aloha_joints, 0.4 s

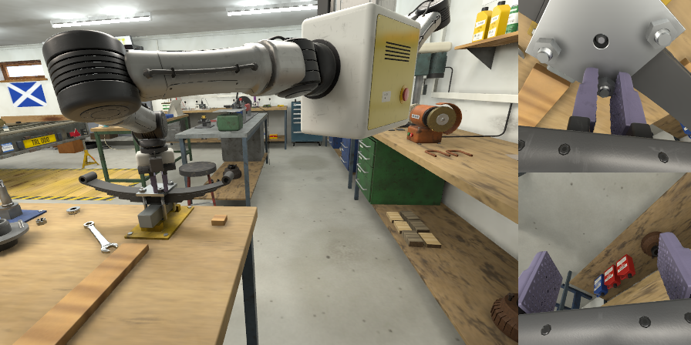R joints 20 125 -22 139 114 -67 31, 275 -415 336, 0 0 -100, 0 -100 0, 94. L joints 74 86 -95 123 77 -73 16, 354 439 131, 0 0 -100, -39 -92 0, 16. Torso joints 443. Base. Camera -347 710 383, 70 -65 -30, -69 -72 -4
[1.295, 1.508, -1.656, 2.144, 1.352, -1.280, 0.273, 0.17, 0.340, 2.183, -0.379, 2.419, 1.992, -1.170, 0.540, 1.00, 0.443, 0.000, 0.000, 0.000]

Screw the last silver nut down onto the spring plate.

[1.262, 1.505, -1.621, 2.143, 1.349, -1.289, -0.625, 0.00, 0.340, 2.183, -0.379, 2.419, 1.992, -1.170, 0.540, 1.00, 0.443, 0.000, 0.000, 0.000]
